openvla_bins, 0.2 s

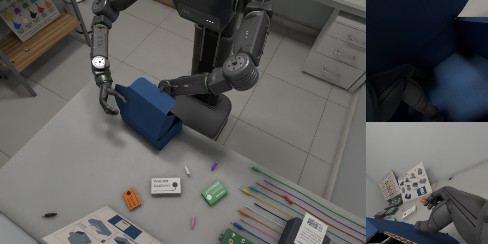R -247 -60 952, 81 58 -1, -52 73 -44, 38, tips 14 12 105, 18 63 106, 4 62 105, -11 63 102, -23 65 92. L -120 26 1054, -4 52 85, 51 -72 47, 81, tips 12 11 103, 17 -84 106, 3 -90 104, -11 -90 102, -23 -88 85. Base. Camera 1740, 3 -50 -86

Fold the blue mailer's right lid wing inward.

115 119 131 128 128 128 171 128 125 128 128 130 128 128 130 128 128 130 128 128 130 128 128 119 112 128 128 128 242 128 129 128 128 127 128 128 128 128 128 128 128 128 128 128 128 128 128
